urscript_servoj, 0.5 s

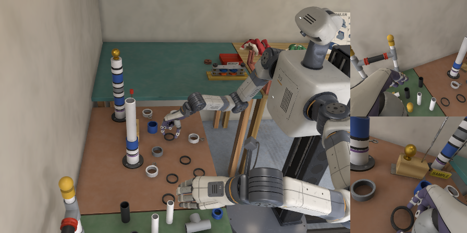R joints 11 21 -19 112 2 -82 58, 543 -208 29, 13 21 -97, 87 -49 1, 31, tips 15 14 124, 15 76 125, 6 44 71, -10 40 63, -21 39 57. L joints 75 69 -47 75 109 -80 6, 576 415 368, -10 -52 -85, -98 20 -1, 96, tips 15 12 123, 21 -106 124, 4 -106 125, -13 -107 122, -28 -104 102. Torso joints 627. Camera 783 916 1015, -18 -78 -61, -98 19 5
servoj([0.1979, 0.3711, -0.3380, 1.9621, 0.0362, -1.4343, 1.0089]) # right
rq_move(173) # right
set_thumb([0.015, 0.014, 0.124]) # right
set_index([0.015, 0.076, 0.125]) # right
set_middle([0.006, 0.044, 0.071]) # right
set_ring([-0.010, 0.040, 0.063]) # right
set_little([-0.021, 0.039, 0.057]) # right
servoj([1.3172, 1.2008, -0.8263, 1.3112, 1.8960, -1.3978, 0.1000]) # left
rq_move(0) # left
set_thumb([0.015, 0.012, 0.123]) # left
set_index([0.021, -0.106, 0.124]) # left
set_middle([0.004, -0.106, 0.125]) # left
set_ring([-0.013, -0.107, 0.122]) # left
set_little([-0.028, -0.104, 0.102]) # left
set_torso([0.627])

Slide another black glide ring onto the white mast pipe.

servoj([0.4786, 0.3364, -0.3162, 1.9675, 0.1636, -1.6812, 0.9303]) # right
rq_move(183) # right
set_thumb([0.015, 0.018, 0.124]) # right
set_index([0.015, 0.074, 0.125]) # right
set_middle([0.006, 0.044, 0.072]) # right
set_ring([-0.010, 0.041, 0.064]) # right
set_little([-0.021, 0.039, 0.058]) # right
servoj([1.3145, 1.2019, -0.8264, 1.3122, 1.8970, -1.3954, 0.0987]) # left
set_torso([0.628])
